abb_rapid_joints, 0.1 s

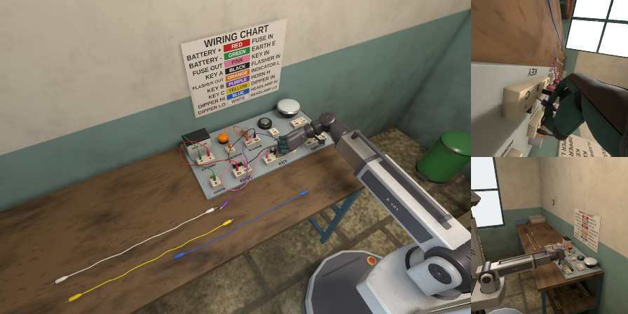R joints -3 95 105 63 -78 -146, 697 213 64, 68 48 -56, -57 82 2, 0, tips 17 37 104, 20 56 103, 7 33 76, -8 30 69, -17 30 61. Torso joints 439. Base. Camera 90 646 841, 61 -23 -76, -38 -92 -3
MoveAbsJ [-2.8,94.6,104.7,62.5,-78.1,-146.0], vmax, fine, tool0;
g_MoveTo 0.0;
Set_thumb [17.4,37.0,104.5];
Set_index [19.9,56.4,102.8];
Set_middle [6.7,33.0,75.8];
Set_ring [-7.9,29.5,68.6];
Set_little [-17.2,30.5,60.9];
Set_torso [438.8];
Set_base [0.0,0.0,0.0];

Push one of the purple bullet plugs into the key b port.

MoveAbsJ [-1.8,92.6,86.2,68.6,-75.0,-154.2], vmax, fine, tool0;
Set_thumb [18.0,39.7,103.0];
Set_index [19.3,54.3,101.7];
Set_middle [6.7,33.7,77.3];
Set_ring [-8.0,29.5,67.6];
Set_little [-17.0,31.5,63.4];
Set_base [-0.1,-0.1,0.0];
